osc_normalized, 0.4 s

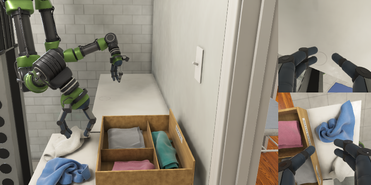R 354 -627 172, 0 0 -100, -100 5 0, 39, tips 0 -29 146, 12 28 147, -12 27 147. L 481 188 118, 2 -3 -100, 42 -91 4, 29, tips 0 24 145, 12 -23 146, -12 -23 147. Base. Camera 494 -1484 602, 7 94 -32, 100 -7 1

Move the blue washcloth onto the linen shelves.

[-0.219, 0.020, -0.017, -0.008, 0.003, -0.036, 0.37, 0.000, 0.000, 0.000, 0.000, 0.000, 0.000, 0.000, 0.000, 0.000, 0.000, 0.000, 0.000, 0.000, 0.000, 0.000, 0.53, 0.000, 0.000, 0.000, 0.000, 0.000, 0.000, 0.000, 0.000, 0.000, 0.000, 0.000, 0.000]
